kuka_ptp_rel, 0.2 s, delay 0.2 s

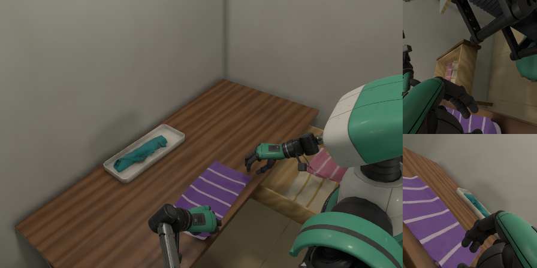R joints -16 81 -7 141 4 -30 64, 424 -181 863, 39 17 -90, 81 40 43, 23, tips 15 28 124, 24 65 125, 6 66 125, -10 40 66, -21 39 59. L joints 62 58 -63 103 115 -74 -111, 432 132 855, 25 -35 -90, 74 67 -5, 22, tips 15 -28 124, 24 -66 125, 6 -65 125, -10 -40 66, -21 -39 59. Torso joints 222. Base. Camera 80 603 1708, 47 -63 -62, -82 -57 -4

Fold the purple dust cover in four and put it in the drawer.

R: PTP_REL {A1 13.77, A2 -3.96, A3 -9.14, A4 -3.03, A5 20.40, A6 -2.64, A7 -21.92}
R: GRIP(23.0)
L: PTP_REL {A1 2.95, A2 -3.43, A3 -1.20, A4 -3.11, A5 -1.11, A6 0.39, A7 6.72}
